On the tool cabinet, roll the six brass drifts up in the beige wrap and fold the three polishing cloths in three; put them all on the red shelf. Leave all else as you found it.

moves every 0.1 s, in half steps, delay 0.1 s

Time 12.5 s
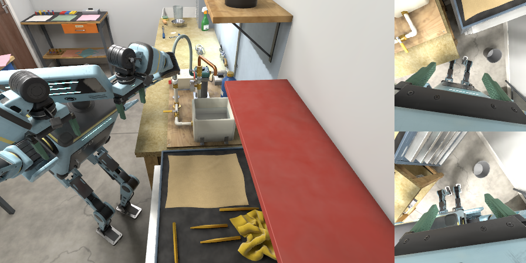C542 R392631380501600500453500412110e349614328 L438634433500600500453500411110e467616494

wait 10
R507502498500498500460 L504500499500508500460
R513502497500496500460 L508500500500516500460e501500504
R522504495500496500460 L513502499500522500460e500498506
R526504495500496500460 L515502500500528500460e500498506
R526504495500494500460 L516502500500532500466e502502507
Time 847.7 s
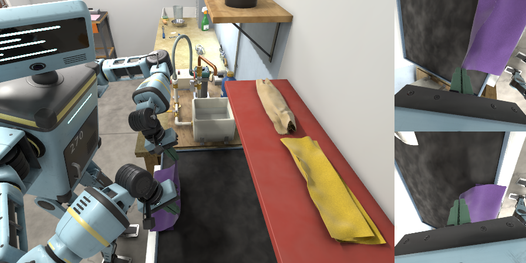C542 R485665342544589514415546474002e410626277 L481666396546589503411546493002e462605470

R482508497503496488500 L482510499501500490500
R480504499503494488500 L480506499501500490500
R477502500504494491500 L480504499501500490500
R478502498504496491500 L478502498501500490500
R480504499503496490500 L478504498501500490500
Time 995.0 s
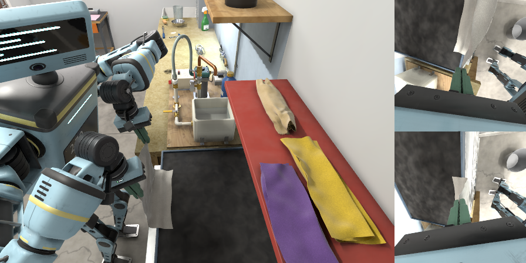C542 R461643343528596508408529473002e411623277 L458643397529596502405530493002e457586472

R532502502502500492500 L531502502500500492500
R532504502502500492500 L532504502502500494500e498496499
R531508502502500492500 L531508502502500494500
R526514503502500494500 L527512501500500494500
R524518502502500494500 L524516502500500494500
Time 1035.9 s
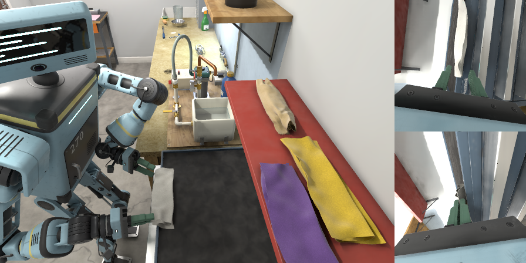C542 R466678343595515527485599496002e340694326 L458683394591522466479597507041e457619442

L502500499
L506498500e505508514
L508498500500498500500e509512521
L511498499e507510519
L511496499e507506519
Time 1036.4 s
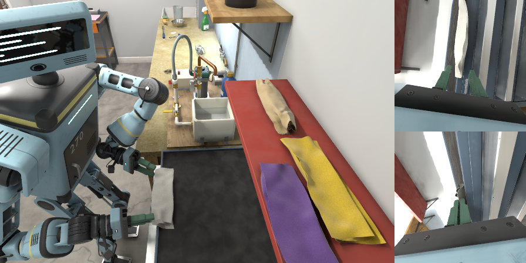C542 R466678343595515527485599496002e340694326 L459683394592522467479597507041e458621444

L509496498e507506519
L506496500e506508518
L504498499e504508516
Le502506509
hold
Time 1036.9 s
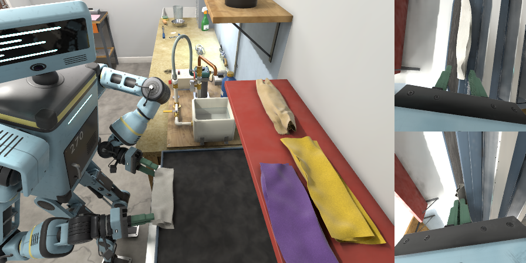C542 R466678343595515527485599496002e340694326 L461682394592522467479597507041e459623449

L500500500
hold
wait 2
L502500501
L504500501
L504500501
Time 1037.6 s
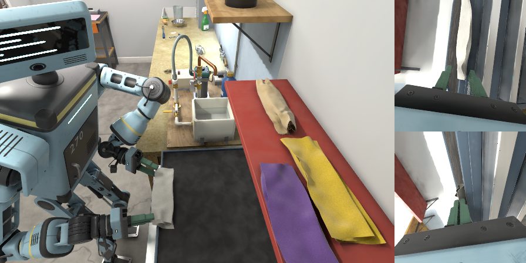C542 R466678343595515527485599496002e340694326 L462682394592522467479597507041e460623450

L504500499
hold
L504500501
L504500501
hold
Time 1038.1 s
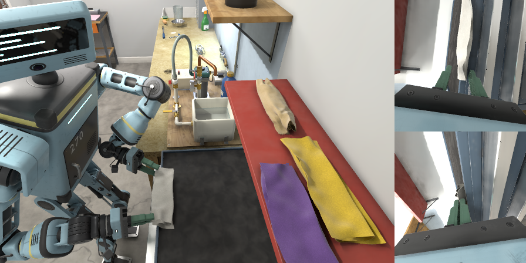C542 R466678343595515527485599496002e340694326 L463682394592522467479597507041e460623450

L502500501
L504500501
L504500499
L504500499
hold
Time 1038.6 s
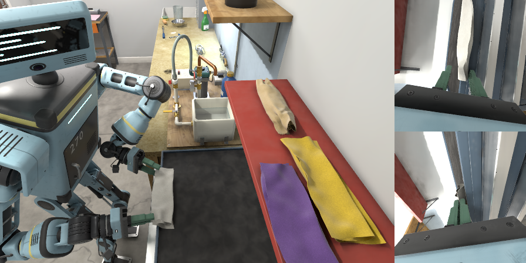C542 R466678343595515527485599496002e340694326 L464682394592522467479597507041e460622451

L504500501
hold
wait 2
L498500499
hold
hold
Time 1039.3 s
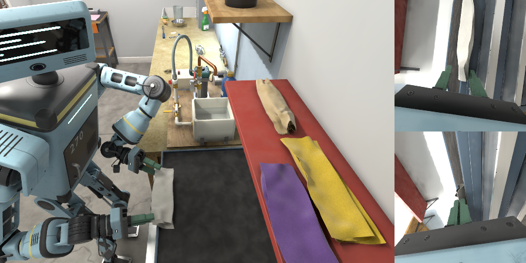C542 R466678343595515527485599496002e340694326 L464682394592522467479597507041e460622451

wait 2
L501498498
L499494496502502501500
L499492496
L499492498
L501490498
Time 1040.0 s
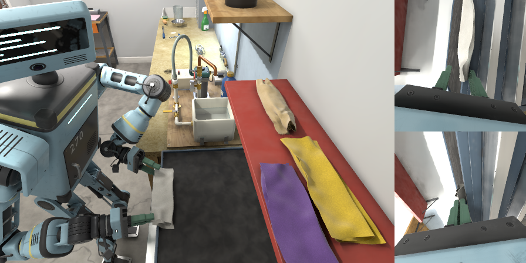C542 R466678343595515527485599496002e340694326 L464680393591523466479597508041e460621451

L501490498
L498490499
L498492501
L500492500
L500494500
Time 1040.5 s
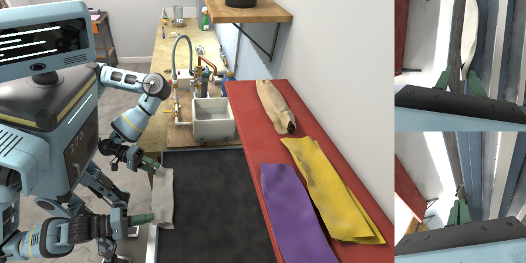C542 R466678343595515527485599496002e340694326 L464678393591523467479597508041e460619451

L500494500
hold
hold
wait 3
L498508499500500500482
L496514501499500498500
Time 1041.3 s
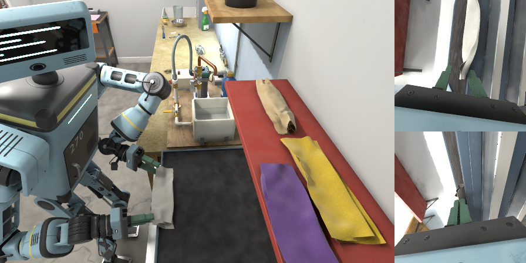C542 R466678343595515527485599496002e340694326 L464678393591523467479597508039e460619452

L498512501
hold
hold
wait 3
L500506500499498502490
L500510500499498502490
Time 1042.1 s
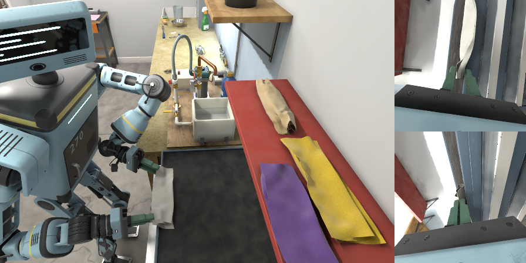C542 R466678343595515527485599496002e340694326 L463680393592522467479598507019e460622451

L500508500499500502491
hold
L500500500500500500497
hold
L500500500502500501506
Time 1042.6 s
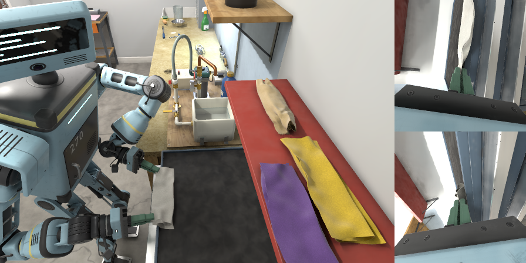C542 R466678343595515527485599496002e340694326 L463681393592523467478597507004e460622451

hold
L500500500500500500500
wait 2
L500502500501500498495
L498504501
hold
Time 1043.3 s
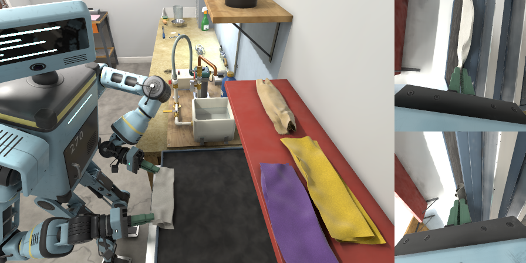C542 R466678343595515527485599496002e340694326 L463681393592522467479597508003e460623451

hold
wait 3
R504494499 L502492499e501488498
R508486500 L504482499498500499500e503482503
R512478501 L508474500e504476509
R514474502 L510470503e505472514
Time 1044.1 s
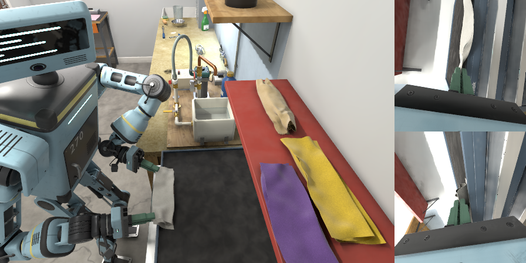C542 R467675343595515527485599496002e343695326 L464678393592522467479598507003e460620451

R518472501499500502500 L514466502
R521474499 L518468501499500502500
R523474500499500504500 L522470502501500502500
R524476502498500506500 L526472503501500502500
R524478502 L528474503
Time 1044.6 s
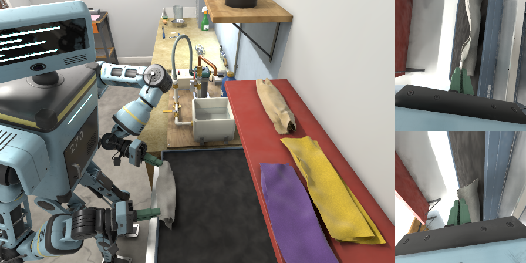C542 R473668344594518527482598495002e355698326 L469669394591524467478597508003e461611457

R524478502499500504500 L526474503499498502500
R525478500498500506500 L527474501501498502500
R525476500498500506500 L527474501e499466520
R525476500498500506500 L528474503501500502500
R525476500497502505500 L526472503501498504500
